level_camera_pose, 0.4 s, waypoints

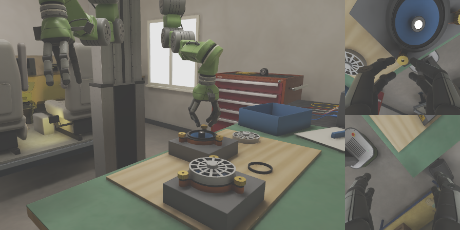R -273 67 658, 13 99 -9, 17 -11 -98, 126, tips 18 -74 147, 18 74 147, -18 74 147, -18 -74 147. L 119 247 931, -2 98 17, -99 0 -10, 29, tips 18 22 147, 18 -23 147, -18 -22 146, -18 22 146. Base. Camera 351, 0 23 97, 100 -1 0
R432517414513599491517489402126t500500500i500500500m500500500r500500500 L530562483498598517401500490029t500500500i500500500m500500500r500500500 B500500500

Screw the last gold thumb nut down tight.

L528562482491598515414500449029i500499500r500499500
